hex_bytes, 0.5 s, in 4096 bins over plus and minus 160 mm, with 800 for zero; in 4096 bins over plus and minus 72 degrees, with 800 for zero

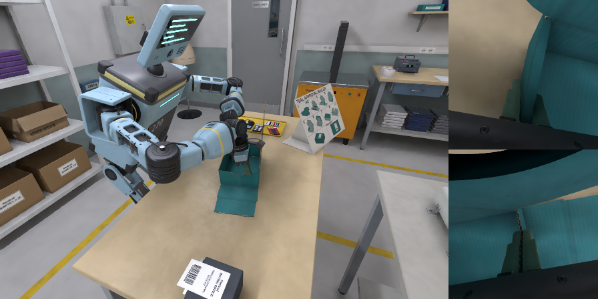R 88 569 766, 27 96 -4, -18 1 -98, 2. L 107 622 1017, 45 89 -9, -17 -1 -99, 9. Base. Camera 650, -1 51 86, 100 2 0

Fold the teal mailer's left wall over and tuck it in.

800800800800800800F907E58008478027FD7FFEBF800800800
